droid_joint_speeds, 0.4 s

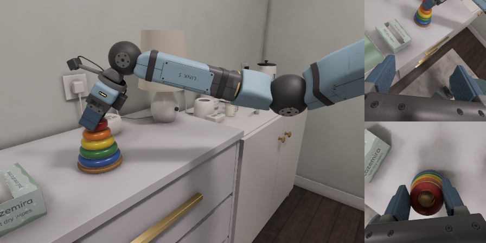R joints 57 7 -51 69 -134 72 1, 765 4 998, 39 37 -84, 69 -72 0, 55. L joints 19 42 2 129 -103 82 -4, 503 306 1164, 50 -65 -57, -73 -67 12, 94. Torso joints 357. Camera 222 276 1195, 62 -70 -34, -75 -67 0

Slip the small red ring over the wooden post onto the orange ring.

[-0.01, 0.00, 0.00, -0.01, 0.00, -0.01, 0.00, 0.21, 0.00, 0.00, 0.00, 0.00, 0.00, 0.00, 0.00, 0.00, 0.000]
